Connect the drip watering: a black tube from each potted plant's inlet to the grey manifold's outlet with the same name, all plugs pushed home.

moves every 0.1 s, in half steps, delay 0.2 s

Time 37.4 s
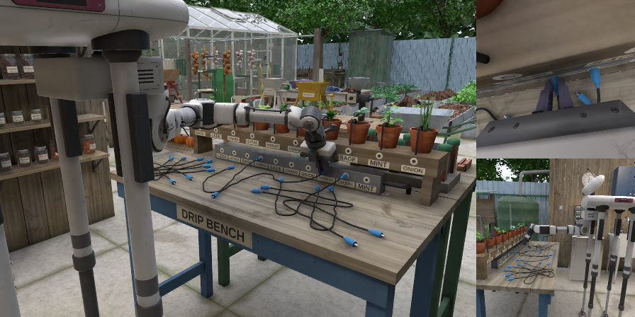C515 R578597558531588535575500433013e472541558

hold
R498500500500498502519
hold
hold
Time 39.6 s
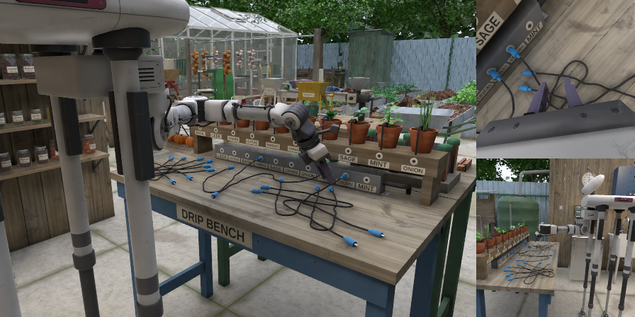C515 R573590515549587507513501401032e468538560

R492502362500576500500e551512482
R490506364500576500500e561514476
R490510368498576500500e567518470
R490516378498570500500e565526468
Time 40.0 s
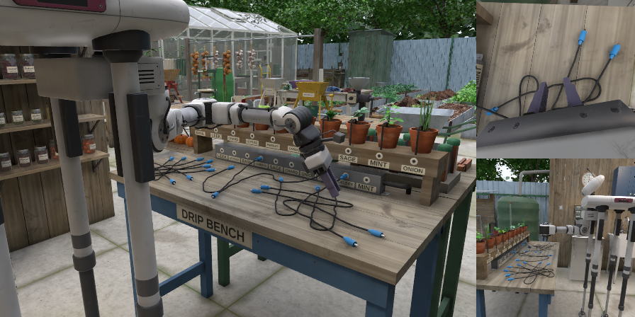C515 R571590485545587479457500410032e476541557

R491520396500560500500e563526464
R492520424500542500500e547520471
R495514454500526500500e529512481
R497506480500512500500e514504492
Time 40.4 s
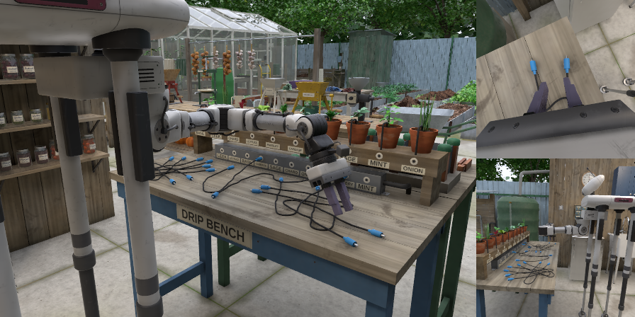C515 R568594459528587459418500443032e491545550

R500502494500504500500
hold
hold
hold
